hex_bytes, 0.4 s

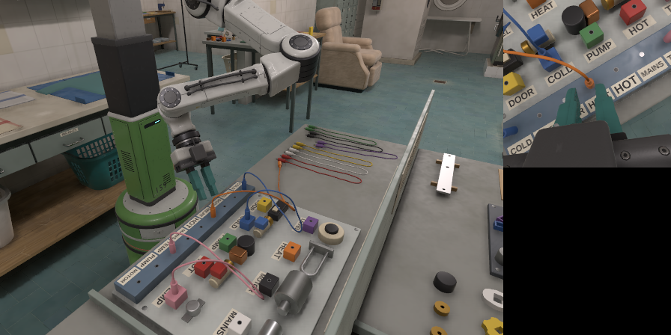R -111 445 639, 36 79 -49, -80 0 -60, 22. Base. Camera 535, 0 50 86, 100 1 0

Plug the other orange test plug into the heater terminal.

8FA67158C73C52D932C53800800800
